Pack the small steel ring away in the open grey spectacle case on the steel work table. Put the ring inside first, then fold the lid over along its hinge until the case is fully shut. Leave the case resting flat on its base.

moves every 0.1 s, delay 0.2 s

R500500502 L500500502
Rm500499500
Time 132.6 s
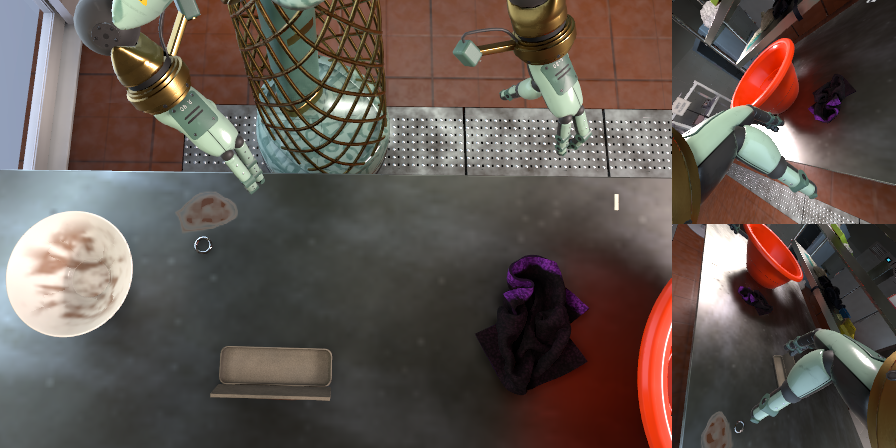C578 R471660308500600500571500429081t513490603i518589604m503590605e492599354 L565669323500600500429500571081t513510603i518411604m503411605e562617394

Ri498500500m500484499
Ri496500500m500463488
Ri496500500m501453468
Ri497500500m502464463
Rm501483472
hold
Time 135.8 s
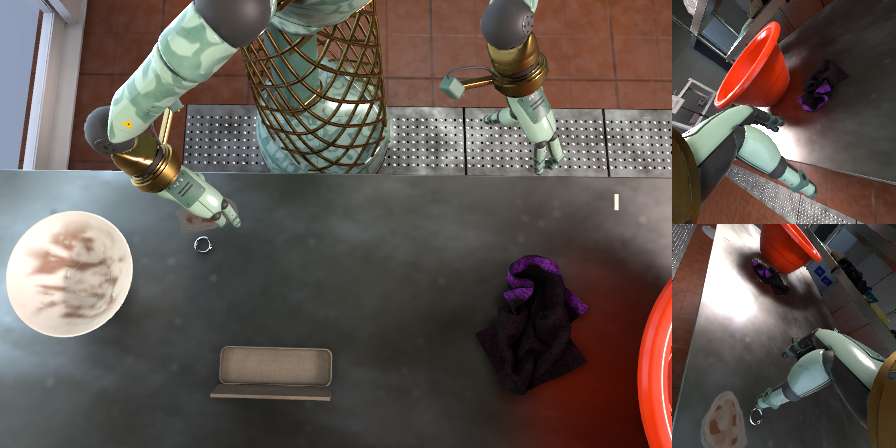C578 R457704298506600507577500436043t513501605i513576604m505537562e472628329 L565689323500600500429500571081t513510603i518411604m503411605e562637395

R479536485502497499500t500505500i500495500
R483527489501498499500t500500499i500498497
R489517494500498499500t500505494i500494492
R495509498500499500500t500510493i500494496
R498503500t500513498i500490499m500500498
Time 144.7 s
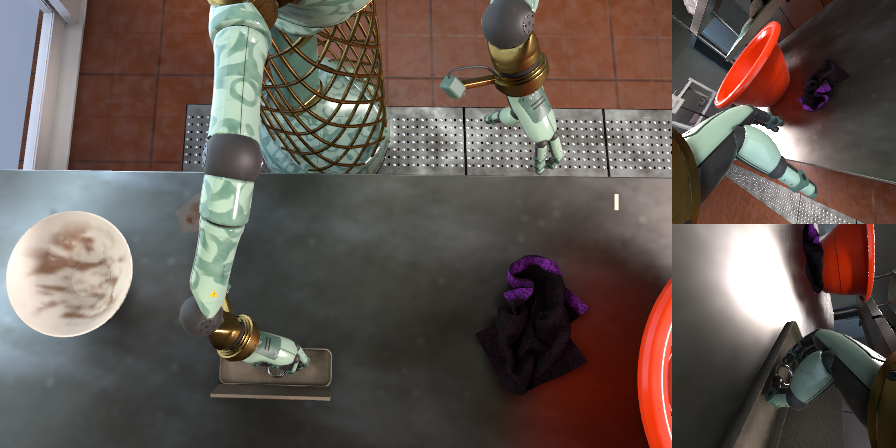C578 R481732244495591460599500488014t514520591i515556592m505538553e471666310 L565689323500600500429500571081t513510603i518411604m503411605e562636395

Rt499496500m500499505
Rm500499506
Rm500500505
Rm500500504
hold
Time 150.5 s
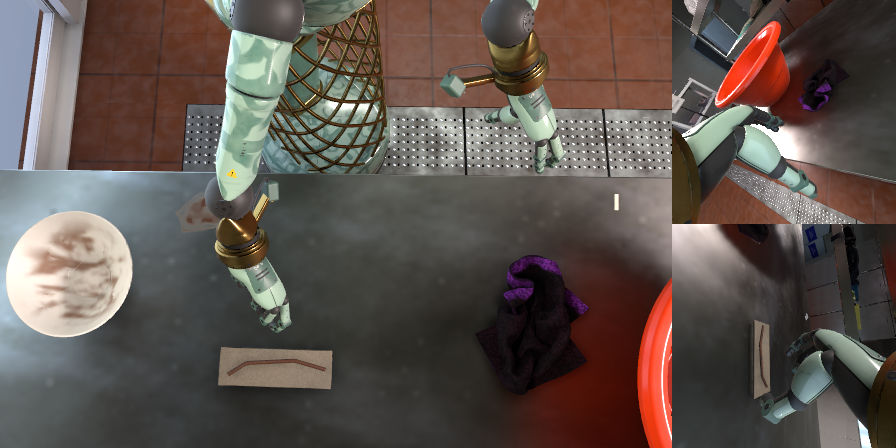C578 R475700268468591474563500422042t512502598i513577599m505537562e485625336 L565689323500600500429500571081t513510603i518411604m503411605e562637394

L500500502
hold
hold
hold
hold
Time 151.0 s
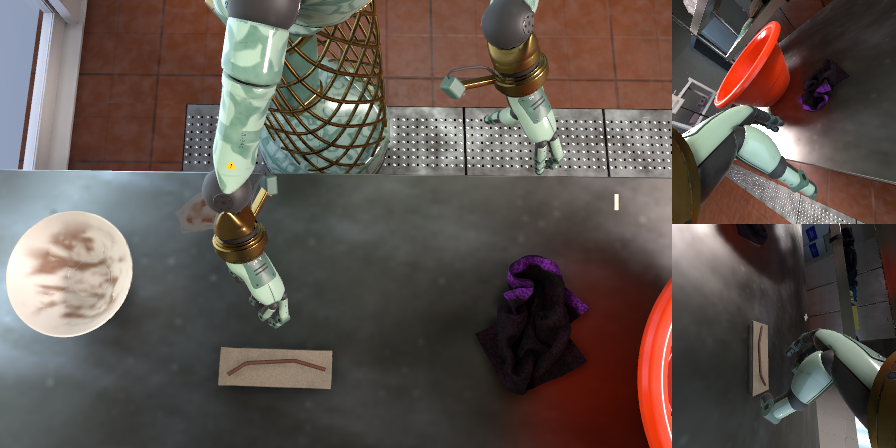C578 R475700268468591475563500422042t512502598i513577599m505537562e484624337 L565689323500600500429500571081t513510603i518411604m503411605e562637395

R500501501
hold
hold
hold
hold
hold
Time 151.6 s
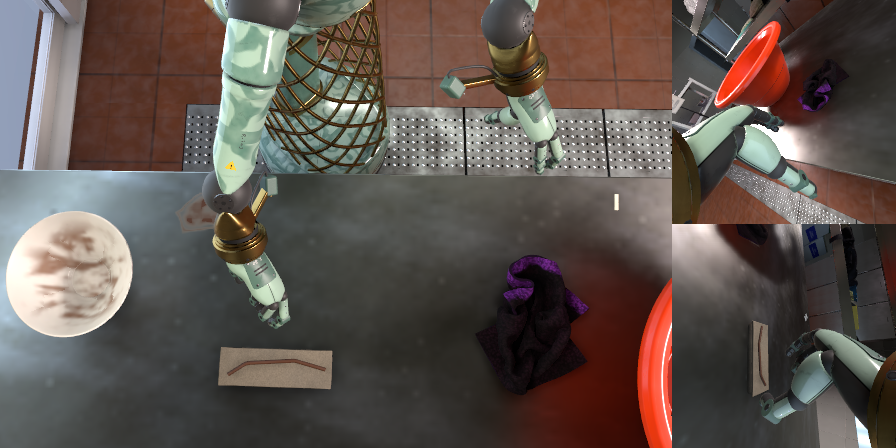C578 R475700268468591475563500422042t512502598i513577599m505537562e484625337 L565689323500600500429500571081t513510603i518411604m503411605e562637395

hold
hold
hold
hold
hold
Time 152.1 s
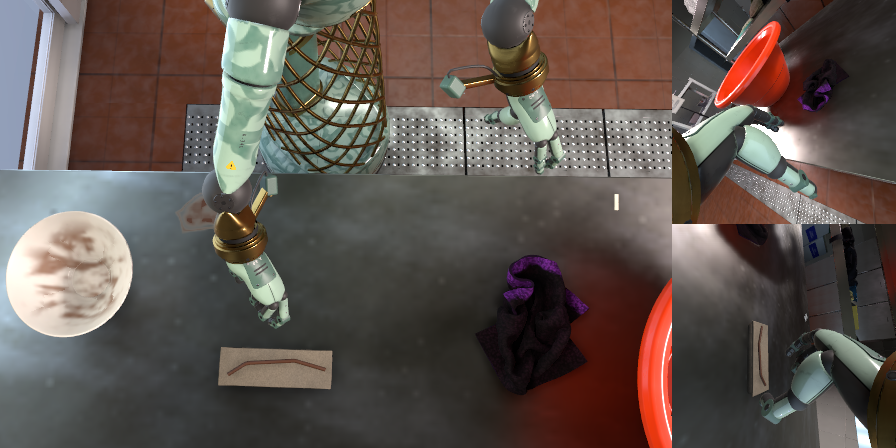C578 R475700268468591475563500422042t512502598i513577599m505537562e484625337 L565689323500600500429500571081t513510603i518411604m503411605e562637395

hold
hold
hold
hold
hold
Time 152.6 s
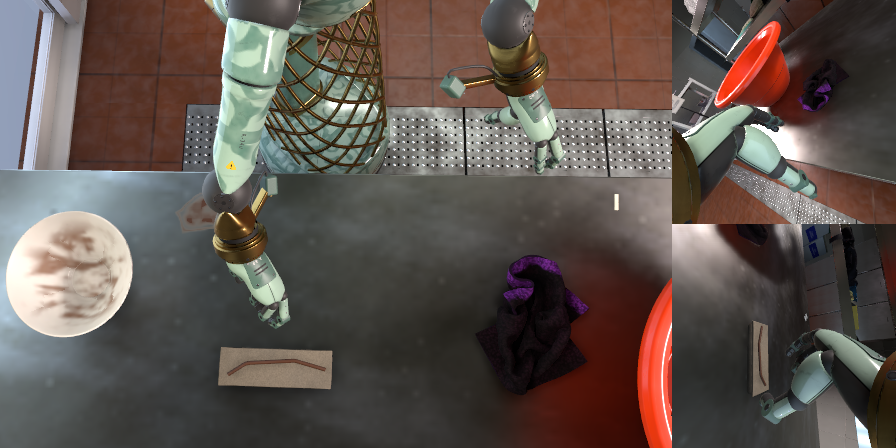C578 R475700268468591475563500422042t512502598i513577599m505537562e484625337 L565689323500600500429500571081t513510603i518411604m503411605e562637395

done
